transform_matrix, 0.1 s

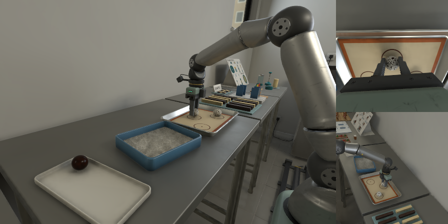R 537 -147 929, 0 0 -100, 11 -99 0, 35. Base. Camera 148 576 1183, 57 -76 -30, -79 -61 4
matrix: 0.993 0.114 -0.005 0.537 0.114 -0.993 0.000 -0.147 -0.005 -0.001 -1.000 0.929; gripper: 0.035
base: 0.000 0.000 0.000

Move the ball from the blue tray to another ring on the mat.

matrix: 0.993 0.114 0.004 0.536 0.114 -0.993 0.004 -0.146 0.004 -0.003 -1.000 0.924; gripper: 0.052
